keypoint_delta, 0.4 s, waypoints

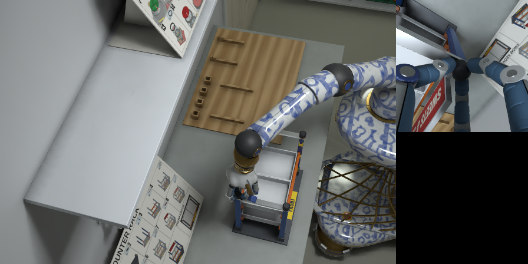R 13 1406 676, -13 99 -11, -96 -10 26, 16, tips 0 -17 146, 13 8 147, -14 8 146. Base. Camera 1684, -7 84 54, 100 8 0

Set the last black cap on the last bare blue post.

R500501499504501499495500502t500497500i501501500m497501500 B500501500
